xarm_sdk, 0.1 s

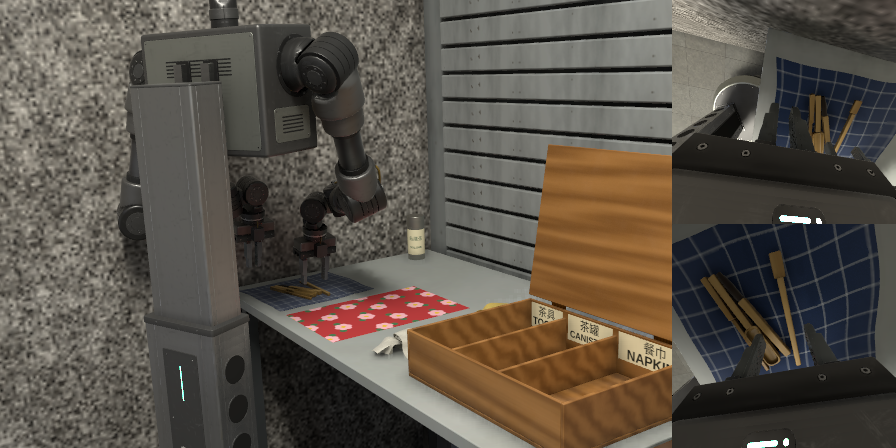R 412 79 42, 7 15 -99, 91 -43 0, 55. L 311 211 96, 6 13 -99, 90 -43 0, 16. Base. Camera -1255 -1230 639, 79 58 -21, 58 -81 -6
right.set_servo_cartesian([412.1, 78.5, 42.1, 179.8, -9.6, 64.9])
right.set_gripper_position(423)
left.set_servo_cartesian([311.4, 211.0, 95.9, -179.9, -8.0, 64.5])
left.set_gripper_position(123)
base.move(0.0, 0.0, 0.0)

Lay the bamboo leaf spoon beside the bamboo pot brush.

right.set_servo_cartesian([400.6, 82.9, 41.4, 179.8, -7.0, 64.8])
right.set_gripper_position(676)
left.set_servo_cartesian([311.3, 210.9, 95.9, -179.9, -8.0, 64.5])
